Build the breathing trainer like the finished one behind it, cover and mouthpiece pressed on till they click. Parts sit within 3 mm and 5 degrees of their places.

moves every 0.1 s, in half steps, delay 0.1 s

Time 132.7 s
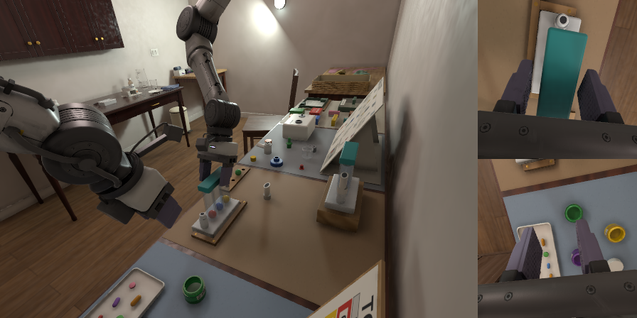C529 R466567329519592535588500453042e416467273 L478588380480590462412500547054e468494458

R555536577493500505500e497594573 L502476501e495490512
R555538577492500504500e502594582 L505452504
R554538579493502502500e508590587 L515438523
R554536579495502503500e514584590 L529438543
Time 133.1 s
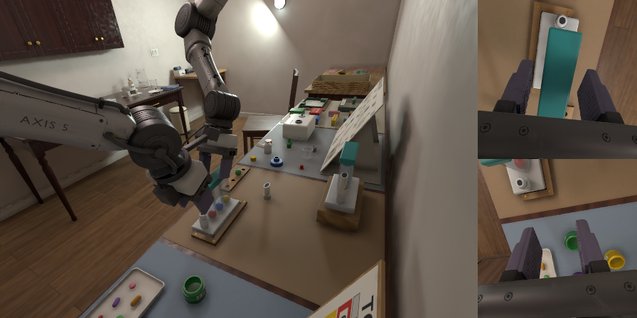C529 R479577347516594530588500452042e416486290 L480577383480590462412500547054e466490462

R556536580493502505500e522580592 L549456567
R556536580492502504500e531576591 L561474582
R556538580492502504500 L568482590
R555538577493502505500 L566482589
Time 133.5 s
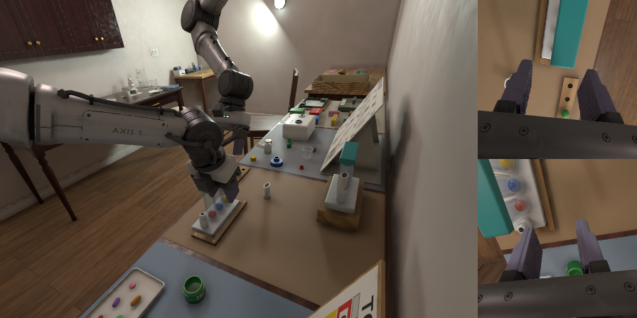C529 R490584362514596525587500451042e422503310 L491571397480590462412500547054e472487479

R554536579495502503500 L565482588
R555536577493500502500e554548585 L566482589e560482587
R554536579493500505500e560542581 L566482589e568476588
R555536577493502505500e561536582 L566482589e570470582
